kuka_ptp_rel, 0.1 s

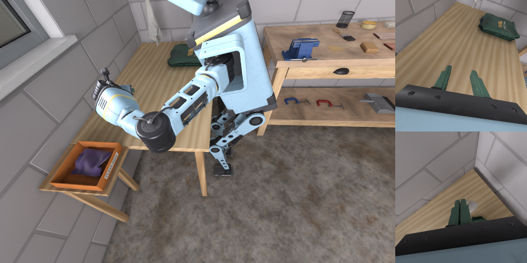R joints 150 48 -96 37 -98 88 10, 621 -609 1264, 49 -22 -84, -41 -91 0, 2. L joints 103 64 -78 104 -54 52 -54, 518 195 1003, 15 -80 -58, -98 -18 0, 45. Torso joints 416. Base. Camera 49 820 1481, 14 -62 -77, -99 -12 -8

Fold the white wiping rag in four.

R: PTP_REL {A1 0.35, A2 0.08, A3 -0.50, A4 2.91, A5 0.48, A6 0.47, A7 1.74}
R: GRIP(0.0)
L: PTP_REL {A1 -0.03, A2 -0.05, A3 0.00, A4 -0.12, A5 0.04, A6 0.03, A7 -0.08}
